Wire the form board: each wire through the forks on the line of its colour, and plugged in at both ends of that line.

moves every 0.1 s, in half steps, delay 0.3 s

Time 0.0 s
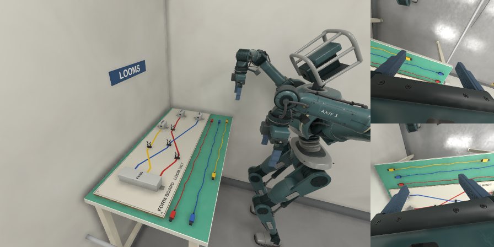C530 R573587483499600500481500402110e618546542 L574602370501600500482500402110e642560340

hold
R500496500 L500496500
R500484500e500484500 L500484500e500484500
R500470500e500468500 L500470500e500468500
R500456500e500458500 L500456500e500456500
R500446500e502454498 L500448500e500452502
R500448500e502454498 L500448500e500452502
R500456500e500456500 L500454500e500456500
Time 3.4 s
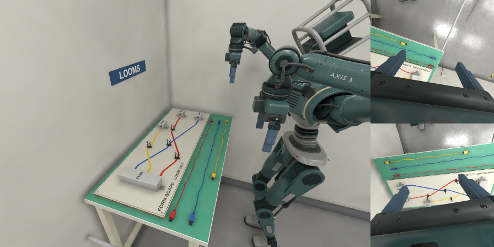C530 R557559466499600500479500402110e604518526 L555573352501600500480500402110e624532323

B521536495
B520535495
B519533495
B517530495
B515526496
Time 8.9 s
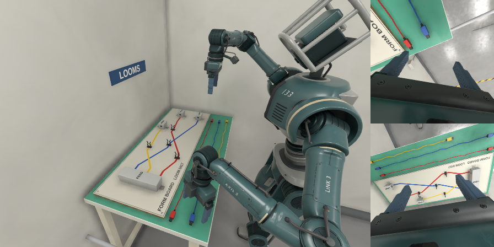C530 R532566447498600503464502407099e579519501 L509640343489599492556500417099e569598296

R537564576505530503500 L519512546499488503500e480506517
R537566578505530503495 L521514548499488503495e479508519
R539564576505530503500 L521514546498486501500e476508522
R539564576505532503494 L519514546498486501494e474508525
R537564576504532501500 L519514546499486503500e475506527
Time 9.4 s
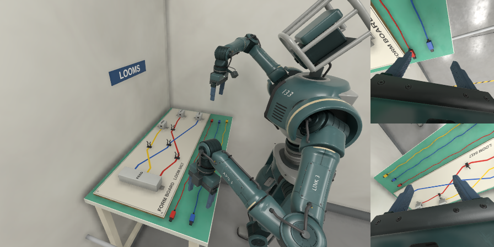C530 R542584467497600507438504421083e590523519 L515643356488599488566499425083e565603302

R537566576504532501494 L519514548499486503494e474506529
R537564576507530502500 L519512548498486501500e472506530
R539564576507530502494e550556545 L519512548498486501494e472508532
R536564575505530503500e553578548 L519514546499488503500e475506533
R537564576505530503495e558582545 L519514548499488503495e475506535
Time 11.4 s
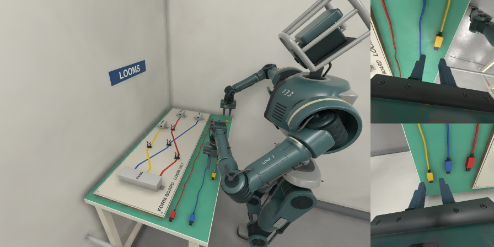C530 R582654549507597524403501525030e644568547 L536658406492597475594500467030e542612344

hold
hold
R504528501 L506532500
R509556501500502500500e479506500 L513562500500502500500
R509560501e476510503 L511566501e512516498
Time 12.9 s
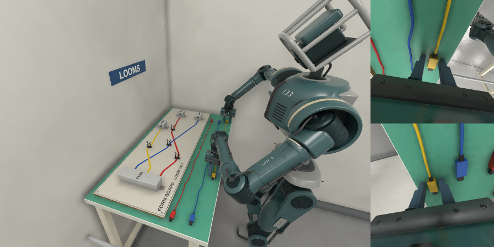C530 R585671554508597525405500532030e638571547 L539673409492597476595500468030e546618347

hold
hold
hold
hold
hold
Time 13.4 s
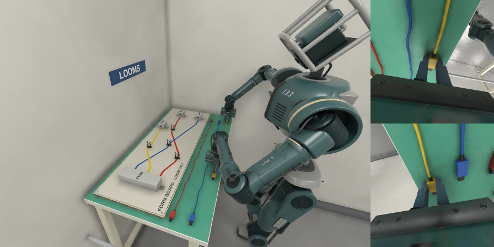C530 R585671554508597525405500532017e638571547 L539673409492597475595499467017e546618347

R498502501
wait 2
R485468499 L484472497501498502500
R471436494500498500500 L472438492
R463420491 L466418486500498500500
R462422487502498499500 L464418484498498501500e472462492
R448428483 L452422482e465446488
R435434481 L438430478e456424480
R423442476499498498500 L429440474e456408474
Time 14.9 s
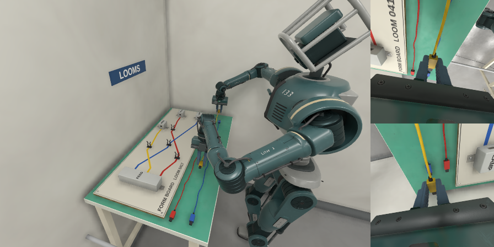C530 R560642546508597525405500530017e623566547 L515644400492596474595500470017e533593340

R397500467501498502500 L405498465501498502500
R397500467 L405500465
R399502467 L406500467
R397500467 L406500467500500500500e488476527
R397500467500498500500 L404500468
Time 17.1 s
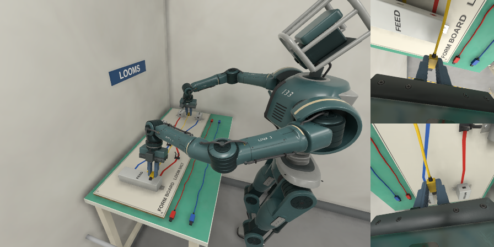C530 R507641528507596525404500527017e575571523 L465643381492596474596500472017e528584349

B549502499
B557502499
B560502499
B558501500
B551501500
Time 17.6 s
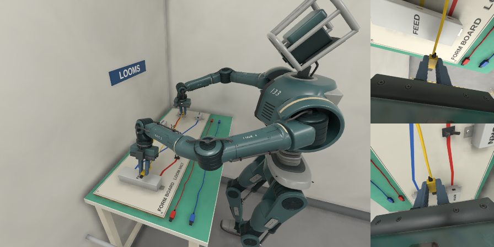C530 R494641531507596525404500528017e562571526 L452643384492596474596500472017e515584352

B539501500
B525501500
B511501500
hold
hold
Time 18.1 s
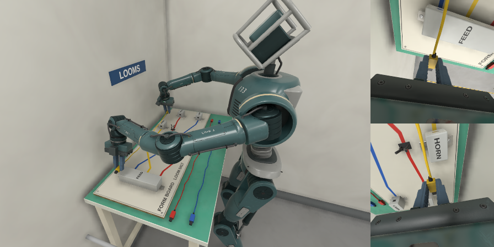C530 R466642537508596525404501528017e534571533 L424644391493596474596500472017e487584358

hold
hold
hold
hold
hold
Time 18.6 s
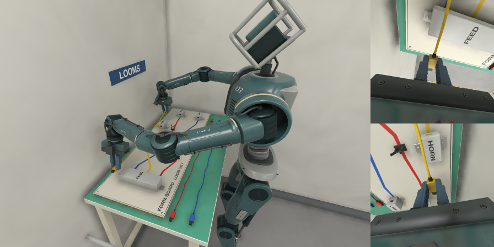C530 R464641538507596525404500528017e532571533 L422643391492596474596500472017e485584359

R499516498 L499518504
R499532496 L501536508
R498540494500502500500 L501544510500502500500
R497538490 L503540510
R492532482 L514532517
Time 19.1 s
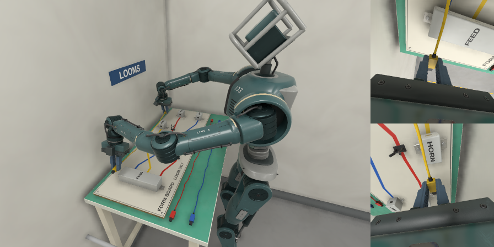C530 R463643537507596525404500528017e531571533 L422646392492596474596500472017e485584359

R486528471 L525526526
R478518452 L542520539
R472512440500502500500 L556512549500502500500
R465504429 L567504558
R462502426500502500500 L573502563500502500500e503508503
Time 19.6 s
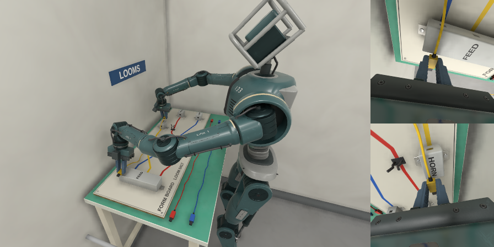C530 R461652533508596525404500529017e528576529 L425654397492596475596500471017e486589362

R461502424500502500500 L574504562500504500500
R465506431500504500500 L569506558
R475516447 L554516544
R483528468 L534528527499500498500
R492542488501500502500 L516542510
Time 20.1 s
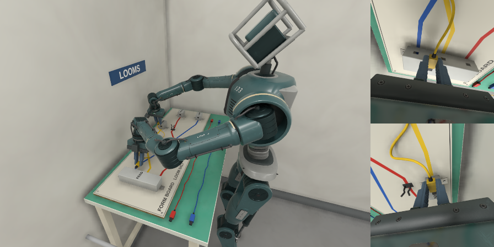C530 R452653514509596525405501531017e519579514 L444656412491596475595501468017e487593362

R498546501 L502546499
R501532504 L499532496
hold
L500500500
hold
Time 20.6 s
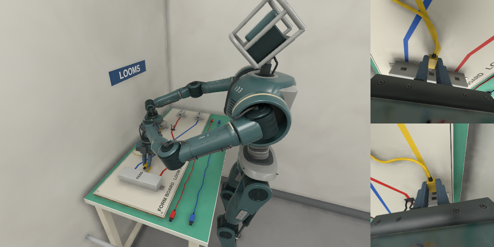C530 R449662508508596525405500532017e516585501 L450665417492596474595500468017e489598365

hold
hold
L500498500
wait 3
R511494515 L503496482
R524492530 L504494467
R522494529 L502498468498500501500
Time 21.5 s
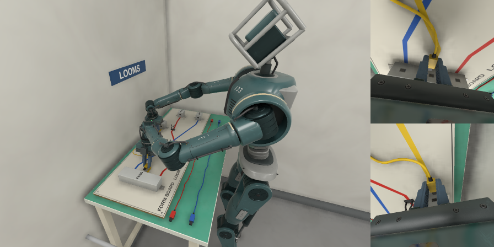C530 R449663508508596525405500532017e516586501 L450665417491596475595500468017e489599365

R511502515 L498504482
R506506511 L496506487
R506508511 L496506487
R507504515 L496502487
R507500517 L493500483
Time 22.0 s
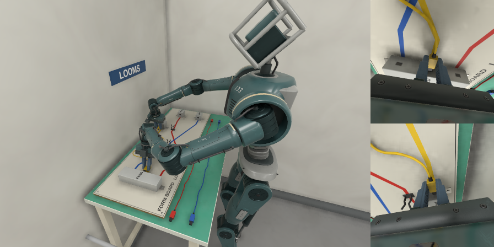C530 R453662513508596525405500532017e518584510 L450665412491596474595500468017e490599360

R508500518 L493500483e498492488
L495500491
hold
hold
R502500508
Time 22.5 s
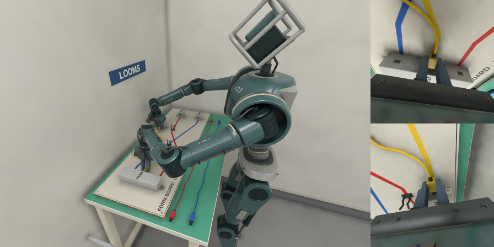C530 R453663514507597524405499531017e519584512 L450665409492596475595500468017e490599358

R497500499
hold
R501500502
R506500504
R508500504
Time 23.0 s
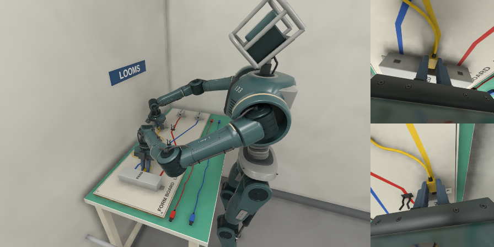C530 R453663514508597525405500532017e519585511 L450665409492596474595500468017e490598358

R509500510
R507500517
hold
hold
hold
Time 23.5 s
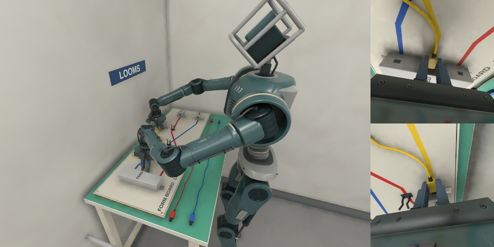C530 R453663515507597524405499530017e519584512 L450665409492596475595500468017e490598358

R509500522 L491500480
R513500534 L490500468
R515500541 L487500460
R516500545 L488500462
R515500539 L485500461
R514500538 L487500464
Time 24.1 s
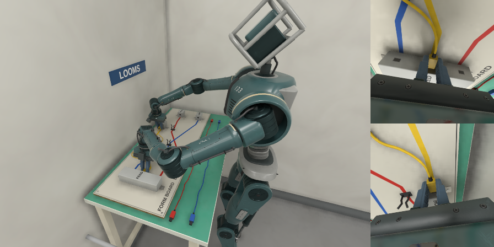C530 R454663516506597522405499530017e521584514 L449665407492597477595500468017e490598355

R508500525 L493500477
R503500510 L497500490
R501500502 L500500500
R499500496 L501500504
L502500506
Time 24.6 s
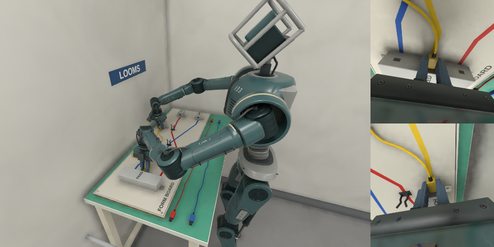C530 R454663517507597523405500531017e520584514 L449665407492597477595500467017e490598356

R500498494
hold
hold
R500498494498500501510 L502498506502500499510
hold
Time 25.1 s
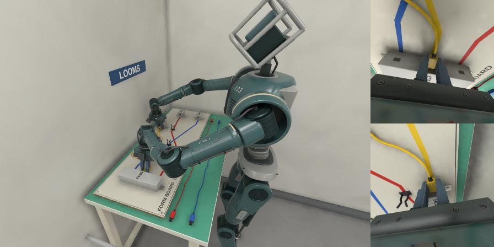C530 R454663517508596525405500532017e520584512 L449665407491596473595500468017e490599357

hold
hold
R500496500 L500496500
R500468500 L503470501
R506442498499500498503 L504442501500500500503e491474486
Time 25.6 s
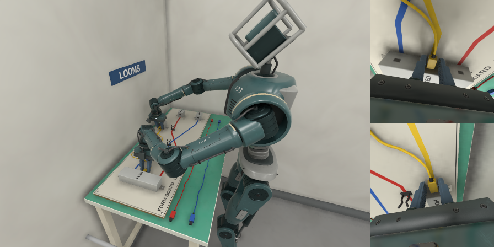C530 R454662516508597525405500531027e520584512 L450665408491596474595500468027e490599358

R528444508 L513444489e493474477
R556464518 L519464475
R581482531 L526484462500500500500
R593494535 L531494452
R599500540 L532500450
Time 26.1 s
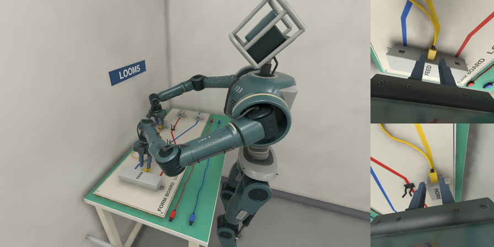C530 R456654517508597525405500531030e522579518 L451656408491596474595500468030e489595355

R601500539 L532502450
R601500539 L532500450
R601500539 L532500450500500500500
R598500538 L532500450
R598500538e591486542 L532502450
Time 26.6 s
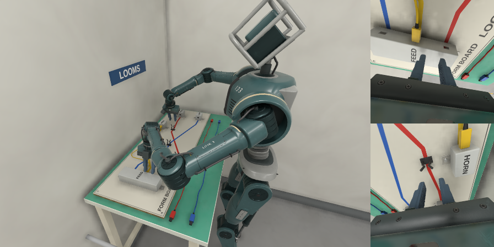C530 R480651526508597525405500531030e540573541 L459654396491596474595500468030e493594341

R596500539e593488535 L533502452
R596500539e600490531 L532500450
R598502538e600494523 L532500450
R598500538500502500500 L532500450502500499500
R598498538 L532500450
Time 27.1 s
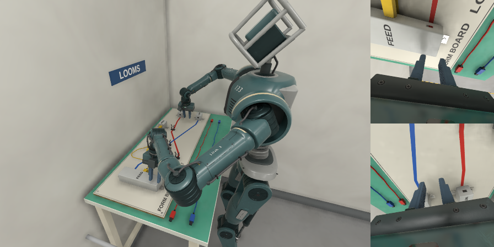C530 R506651537508597525405500531030e564570553 L468654383491596475595501468030e500592327

R599500540 L534502449
R594504539 L534506449
R594510539 L535510445e540472456
R593524535 L541524437
R586534531 L544534434
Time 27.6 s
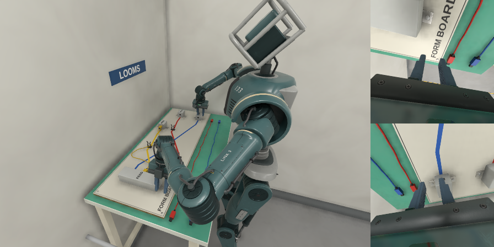C530 R532651547508597525405499532030e593569557 L477654369491597476595501468030e509589314

R550524520 L530526457
R518510509 L510510484
R501502502 L499502498
hold
R499504498 L502504499
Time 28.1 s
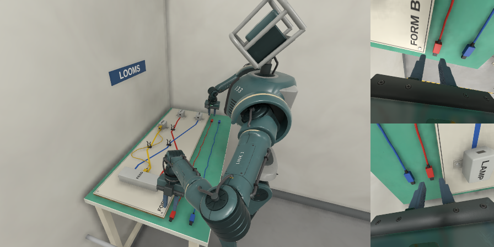C530 R554657556508597525405500532030e614568553 L487660355491597476595501468030e521583303

R502530499 L507528502500502500500
R504556501 L511554503
R504558501 L511556501
R502542499498500501500 L504542501
R502528499 L501530502
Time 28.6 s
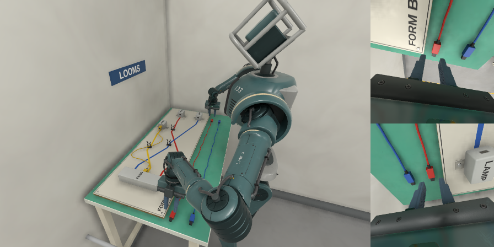C530 R554660556508597525405500532030e613568553 L487662355491597476595501467030e521583303

R500520500 L500520500
L500510500
R500504500
hold
R500500500500500500470 L500506500500500500470
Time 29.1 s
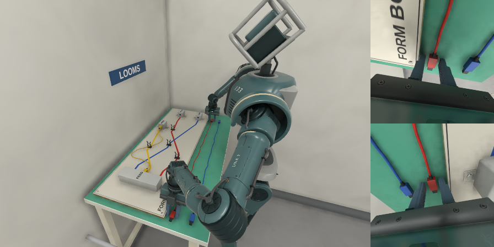C530 R555670556508597524405500532030e606569555 L489673355491597476594500467030e520588305

hold
hold
hold
hold
hold
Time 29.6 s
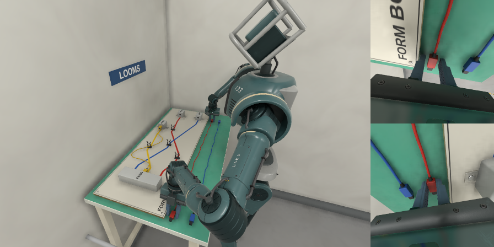C530 R555671556508597524405500532018e606569555 L489673355491597475594500467030e520588305

hold
hold
hold
R497500499
hold
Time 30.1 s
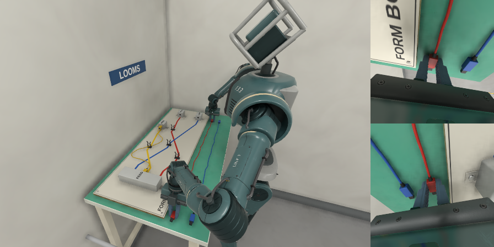C530 R555671556508597524405500532017e606569555 L490673355492597475594499467017e520588305

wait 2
R485464505500498500500 L496472499501498502500
R469428508502494499500 L497436497501494502500
R459414511502492499500 L504416494501492502500
R456418512502492499500 L508418493500492500500
R440424515500490500500 L508424493498490501500
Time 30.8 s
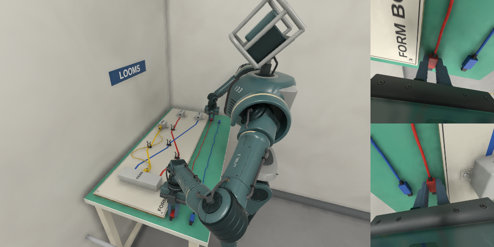C530 R551664557508597524405500530017e609569554 L489666355492597475595500469017e521585304

R424432518500488500500 L511430494497486499500
R412444520500486500500 L513444494499484498500
R404458520500484500500 L515458493500484500500
R395476519502482499500 L515476495500484500500
R388488517502482499500 L516488499500484500500
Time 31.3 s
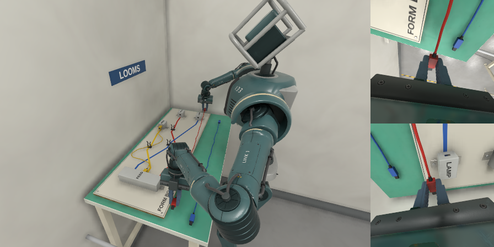C530 R534644560505597525402500521017e602568556 L491647353494596474598500479017e525578300

R387498515501482502500e398498501 L517498501500482500500
R387500513501482502500 L517500501500482500500
R387500513501482502500 L518500503500482500500
R385502509501482502500 L517500507500482500500
R385502509501482502500 L518502509500482500500
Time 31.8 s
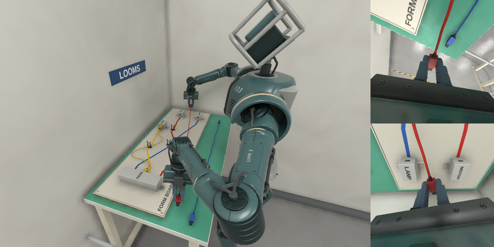C530 R508641564502597526400501506017e582569557 L495644353498596473600501493017e526576299

R389502506503482501500 L518502509500482500500
R401506504503484501500 L516508510500484500500e491502505
R421514502501488502500 L512514511500488500500
R455526498 L506526511e492522509
R483536493 L502536512e495536510
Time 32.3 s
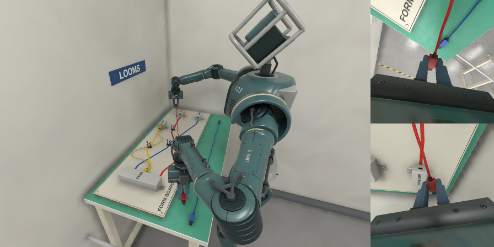C530 R478641566498597526401500490017e555570550 L500644355502596473600501510017e525578300

R501540491 L496540514e494540513
R505538490500502500500 L490536522502502499500
R509530489500506500500 L481528538500508500500
R512520486500512500500 L470520556500514500500
R518510484500518500500 L455510577500518500500
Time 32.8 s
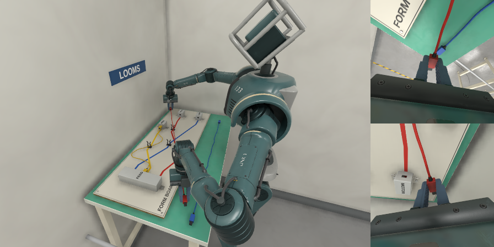C530 R470649564496597526401500486017e544575543 L501652358503596473599500513017e523584302

R522504483499522498500 L447504590500522500500
R524502482499524498500 L443500598501524502500
R524500482500526500500 L442500600501524502500
R524500482500526500500 L442498600502524499500
R524500482499524498500 L442498600500524500500
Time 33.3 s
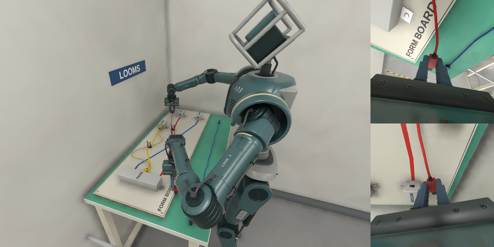C530 R474653560500597526400500501017e545576544 L490656376500596473600500498017e511596316

R522500483499522498500 L443500598500524500500e454502592
R522502483500522500500 L448502592501524502500
R519514488500520500500e505498503 L456512573503518501500
R515528493500514500500 L468526550502514499500
R506542500 L479542521
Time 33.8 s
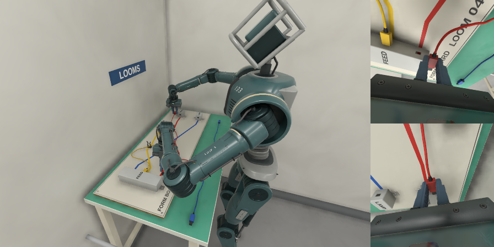C530 R481653555507596525403500525017e548576546 L473656405493596474597500474017e494602346

R504550505500502500500 L490550503
R504534505 L499536496501500502500
R503512501
hold
hold
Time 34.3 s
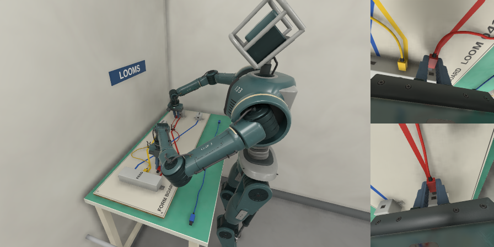C530 R483662555508596525405500531017e547579545 L468665411492596475595500468017e494605353

R511496515 L502496480
R520494529498500501500 L504492465
R519496527 L502496468498500501500
R509502516 L498502482
R506506513 L496506489
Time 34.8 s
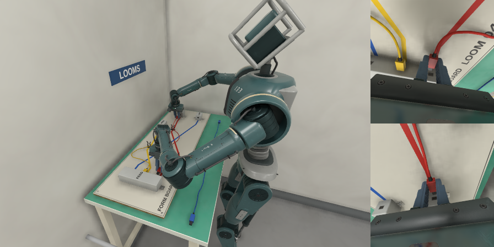C530 R485662558508597525405500531017e550579546 L468665407491596475595501468017e495605349

R504506513 L496506489
R505502515 L495502485
R505500517 L495498483
L493500483
R504500513
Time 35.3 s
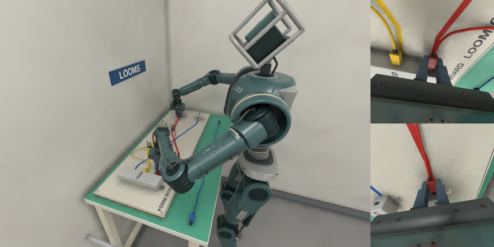C530 R487663561508597523405500531017e551579547 L468665404491596475595501468017e495604346

hold
hold
R507500521 L493500479e498488488
R511500534 L489500466
R513500540 L487500460
R514500544 L484502457
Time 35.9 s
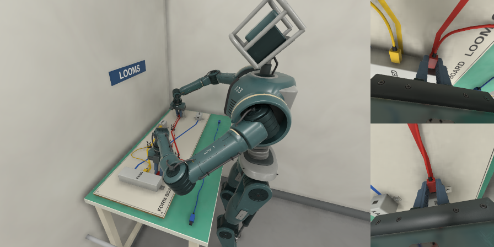C530 R488663562508597523405500531017e552579547 L468665403491597475595501468017e496604345

R513500540 L485502461
R512500536 L488502464
R507500523 L493502477
R502500508 L498502492
R500500500 L500502500
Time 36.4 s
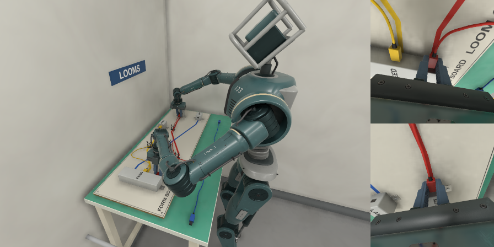C530 R488663564507598520405501531017e553579548 L467665401491597479594501466017e496603342

R498500494 L502500506
R498498492
hold
hold
R498498492500500500510 L504500505502500499510
